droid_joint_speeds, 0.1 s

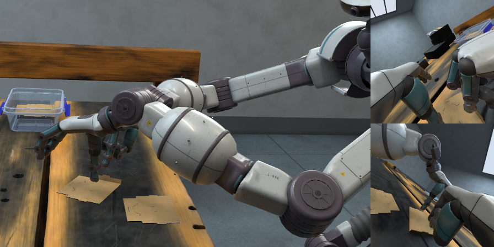R joints 94 36 -62 97 -135 29 -158, 889 27 838, 42 40 -82, 61 54 58, 0, tips 30 54 100, 26 59 153, 9 55 93. L joints 95 26 -45 81 48 -59 9, 981 68 849, 23 -15 -96, -85 46 -27, 119, tips 21 14 152, 30 -130 154, 6 -130 154. Torso joints 287. Camera 1005 1366 1373, -22 -93 -30, -97 21 8

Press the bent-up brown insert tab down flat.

[0.07, -0.05, -0.10, -0.10, 0.00, -0.07, -0.02, 1.00, 0.000, 0.000, 0.000, 0.000, 0.000, 0.000, 0.000, 0.000, 0.000, 0.01, -0.06, -0.03, -0.09, -0.03, 0.05, -0.06, 0.00, 0.000, 0.000, 0.000, 0.000, 0.000, 0.000, 0.000, 0.000, 0.000, -0.003]
